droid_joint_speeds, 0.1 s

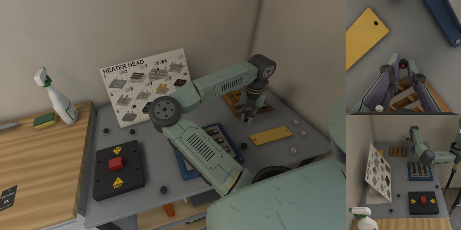R joints -36 107 75 117 68 94 -44, 592 -180 908, 1 -1 -100, 65 76 0, 14. Torso joints 579. Base. Camera 160 205 1459, 71 -10 -69, -25 -96 -11

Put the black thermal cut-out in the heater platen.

[-0.68, -0.09, -0.26, 0.31, -0.10, 0.14, 0.31, 0.92, 0.000, 0.000, 0.000, 0.00]
